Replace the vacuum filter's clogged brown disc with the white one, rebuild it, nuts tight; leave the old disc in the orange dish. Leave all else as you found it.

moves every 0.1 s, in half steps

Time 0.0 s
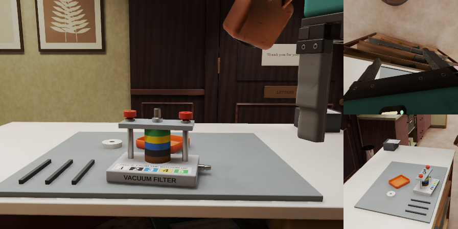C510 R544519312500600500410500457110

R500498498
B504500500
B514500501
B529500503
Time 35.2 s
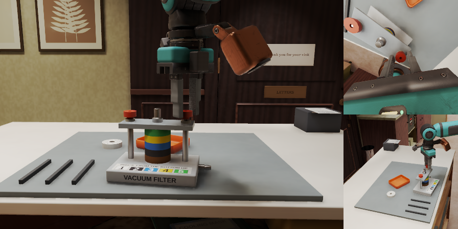C510 R508527384501600500576499565034

hold
R500498498500508502466
hold
hold
hold
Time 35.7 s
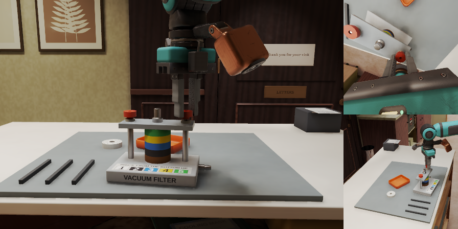C510 R508527384500600500583500556025

R500498498500492500500
R500498498500456500500
R500498498498412500500
R500498498498376500500
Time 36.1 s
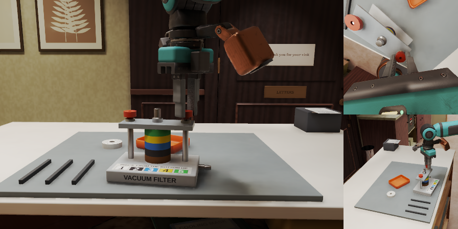C510 R508527384500600500567500575025

R500498498500358500500
R500498498500354500500
R500498498500352500500
R501498496500350500500
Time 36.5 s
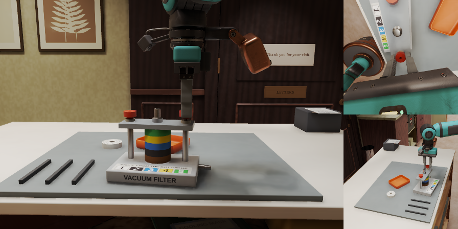C510 R508527384500600499495501600025

R499498496500350500500
R499498496500350500500
R499498496500350500500
R501498496500350500500
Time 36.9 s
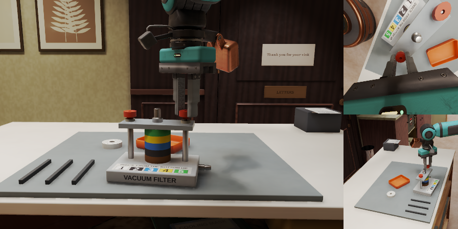C510 R508527385500600500425500566024

R501498496500350500500
R501498496500350500500
R501498496500350500500
R501498496500350500500
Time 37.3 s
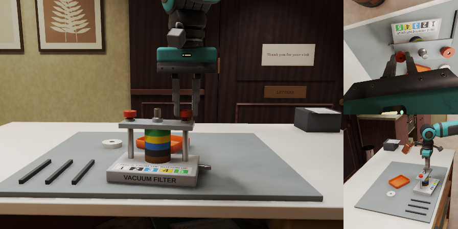C510 R508527385500600500400500493024

R501498496500350500500
R501498496500350500500
R501498496500350500500
R501498496500350500500
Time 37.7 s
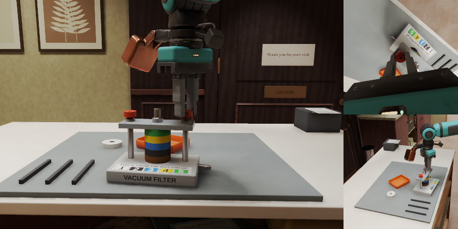C510 R507527385500600500428500430024

R501498496500350500500
R501498496500352500500
R501498496500358500500
R503496496498396500500
